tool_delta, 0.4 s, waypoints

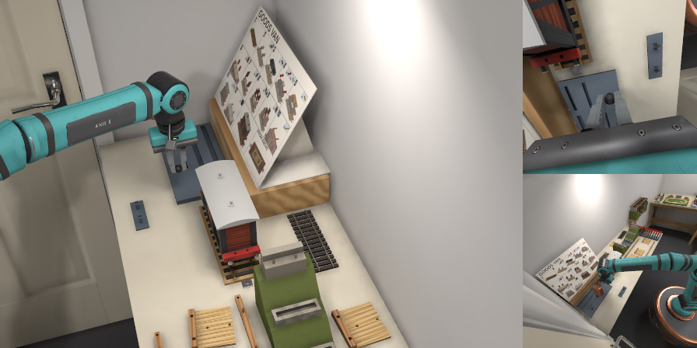R -255 1138 1335, 0 100 0, -95 0 -31, 17. Base. Camera 1243, -3 66 75, 100 4 0

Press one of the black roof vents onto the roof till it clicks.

R573460400500500471490 B500500500
